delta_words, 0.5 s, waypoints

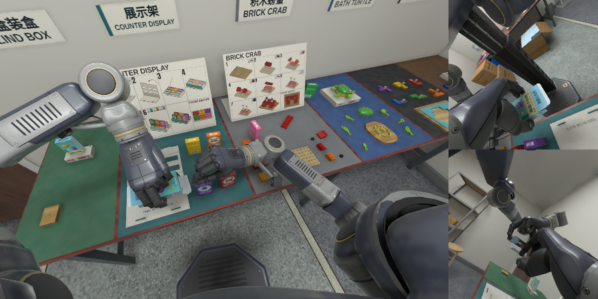R -71 414 203, -81 47 -34, -44 -88 -18, 0, tips 16 37 123, 16 56 124, 6 44 73, -10 40 64, -22 40 58. L -161 381 165, 9 100 1, -38 2 92, 51, tips 15 -13 124, 24 -79 125, 6 -80 126, -10 -43 56, -22 -42 51. Base. Camera 614, 0 81 59, 100 0 0

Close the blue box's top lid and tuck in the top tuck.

R left 15 down 5 near 6 tipleft 1t500501500i500499500m500500500r500500500l501500500 L left 1 ccw 1 close 15t501485498i499508499m500507499r500501500l500500500 B500500500
